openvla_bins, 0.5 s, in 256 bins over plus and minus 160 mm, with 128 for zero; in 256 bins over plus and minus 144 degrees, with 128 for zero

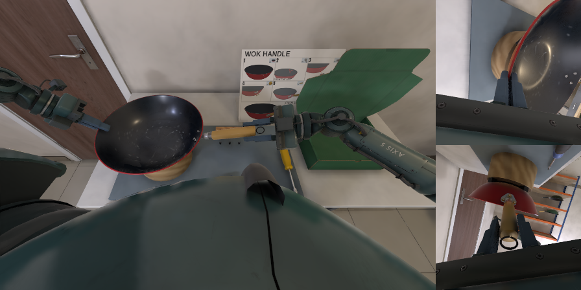R 85 -37 448, -94 8 34, 3 99 -14, 31. L -361 -55 500, 53 36 76, 84 -26 -47, 3. Base. Head 12 55. Camera 1365, 0 -57 -82

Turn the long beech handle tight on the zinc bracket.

128 128 127 75 132 147 0 128 128 128 128 128 128 1 128 128 128 128 128
